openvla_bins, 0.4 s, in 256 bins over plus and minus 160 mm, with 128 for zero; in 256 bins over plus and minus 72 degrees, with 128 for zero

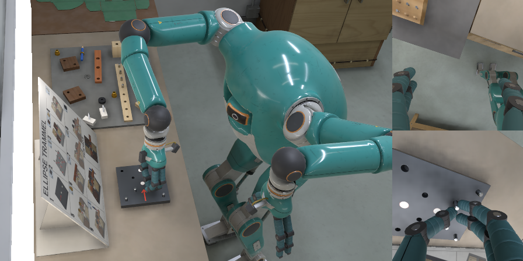R -135 161 1616, -13 83 54, 60 50 -63, 0, tips 0 -9 145, 12 8 147, -12 4 146. L 171 229 1318, -9 68 73, -46 -68 57, 126, tips 0 75 145, 12 -74 147, -12 -74 147. Base. Camera 1339, 9 -68 -73

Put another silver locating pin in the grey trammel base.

128 130 130 128 128 128 1 128 124 129 128 133 130 128 129 128 128 128 128 128 128 128 255 128 128 128 128 128 128 128 128 128 128 128 128
